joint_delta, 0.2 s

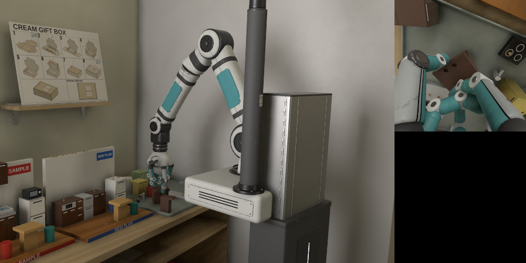R joints -2 22 123 -3 35 30, 495 5 77, 0 -3 -100, 90 -44 2, 46, tips 0 -41 148, -14 4 121, 13 22 148, -17 21 147, 20 7 92. Torso joints 636. Base. Camera -687 1110 534, 66 -74 -14, -74 -67 3

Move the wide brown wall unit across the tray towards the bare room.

R499505500494497515485t500514495i498501498m497489495r501489495l500500501 B500500500
